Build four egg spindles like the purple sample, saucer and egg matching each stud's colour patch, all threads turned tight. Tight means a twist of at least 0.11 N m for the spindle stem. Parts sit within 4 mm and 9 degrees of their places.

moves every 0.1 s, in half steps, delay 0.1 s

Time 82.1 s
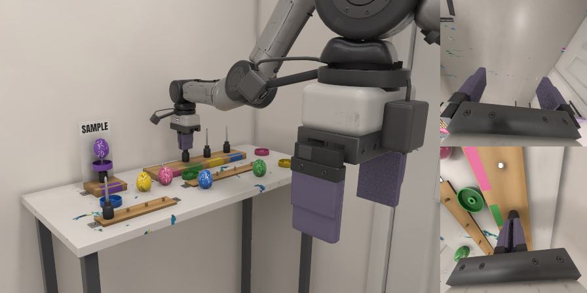C514 R473582559500600500437500578013e519524493 L529536330499600500573501569094e604488296

hold
hold
R499500501500492500500
R499500501500450500500
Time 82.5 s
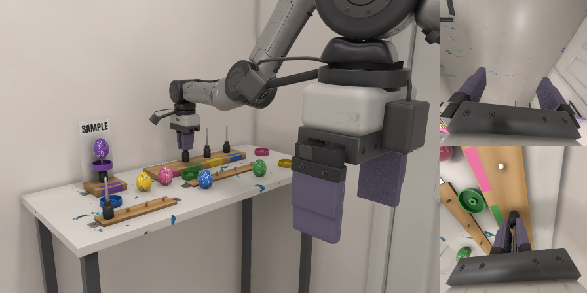C514 R473582559500600500435500576013e520524493 L529536330499600500573501569094e604488296

R501500501500406500500
R503500503500384500500
R500500500500380500500
R499500499500380500500
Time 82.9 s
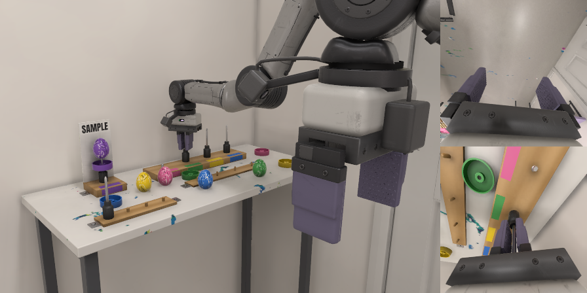C514 R473582559500600501400500508013e529526500 L529536330499600500573501569094e604488296

R500500500499382501500
R501500501499382501500
R501500501500382500500
R500500500500382500500
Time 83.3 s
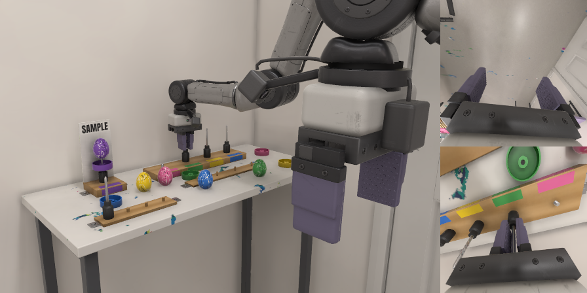C514 R473582559500600500423500436013e536527507 L529536330499600500573501569094e604488296

R500500500499382501500
R499498501499380501500
R500498500500380500500
R500500500500382500500e520480549
